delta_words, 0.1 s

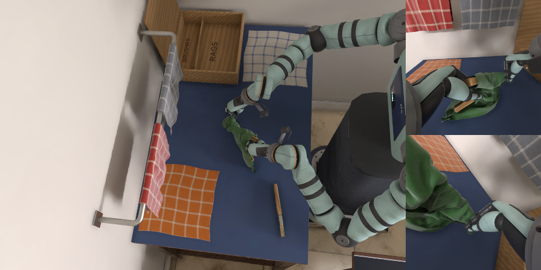R 6 1299 616, 1 100 0, -100 1 -5, 0, tips 10 38 105, 18 36 103, 5 48 109. L 63 1259 492, -12 74 66, 98 0 19, 0, tips 13 -31 106, 19 -42 105, 3 -38 106. Base. Camera 1364, -8 92 38, 100 9 0

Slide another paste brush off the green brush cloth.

R left 2 near 2t505520492i497492495m499486493 L right 2 down 5 away 6 cw 1t501488497i499506498m501503498 B500500500
